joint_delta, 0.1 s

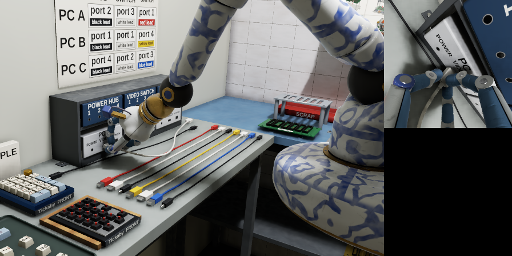R joints -42 44 -21 115 24 -22 67, 619 177 44, 74 1 -67, 34 -87 36, 11, tips 0 -18 146, 5 2 138, -15 8 146. Torso joints 511. Base. Camera -35 862 383, 50 -82 -29, -84 -54 6

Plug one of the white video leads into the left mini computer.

R503506499492500500501490t500516492i497498499m517486488 B500500500
